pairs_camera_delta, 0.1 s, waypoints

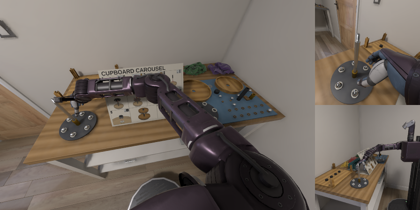R -400 22 510, -40 78 49, -60 -62 50, 55, tips 13 5 105, 17 72 106, 3 74 106, -10 74 103, -23 67 93. Base. Head -26 49. Camera 529, 0 -66 -75

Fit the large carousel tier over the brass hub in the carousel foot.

position x=+45 y=-18 z=-36 rotation rx=+2.9 ry=+0.1 rz=-2.1 grip=-19 thumb thumb_x=+0 thumb_y=+12 thumb_z=+0 index index_x=+0 index_y=-9 index_z=+0 middle middle_x=+0 middle_y=-12 middle_z=+0 ring ring_x=+0 ring_y=-12 ring_z=+0 little little_x=+0 little_y=-5 little_z=-1 | base forward=+0 left=+0 turn_left=+0.0 | head pan=+0.3 tilt=-0.2
